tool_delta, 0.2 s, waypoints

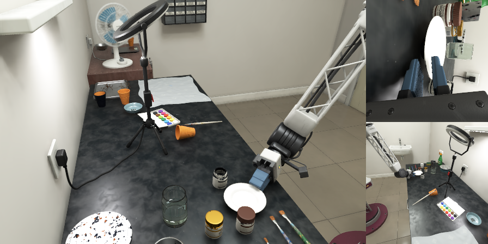R 215 556 591, -62 40 -67, -27 -92 -29, 18. Camera 587, -1 49 87, 100 2 0

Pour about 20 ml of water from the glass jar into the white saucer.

R502524467510497502540
